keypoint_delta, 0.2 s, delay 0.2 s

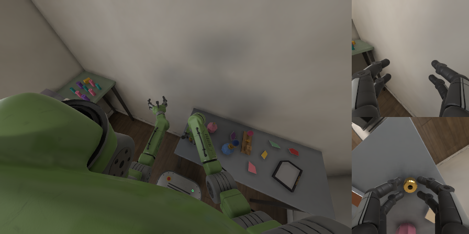R 111 794 307, 0 100 0, -55 0 83, 29, tips 18 -22 146, 18 22 147, -18 23 147, -18 -22 146. L -143 695 571, -25 22 94, 97 0 25, 89, tips 18 52 146, 18 -52 147, -18 -52 147, -18 51 147. Base. Camera 822, 0 85 52, 100 0 0

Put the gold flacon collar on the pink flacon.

R500508500502501497497501504t500500501i500500500m500501500r500500500 L500500500504500501496500499t500500500i500499500m500499500r500500500 B500500500
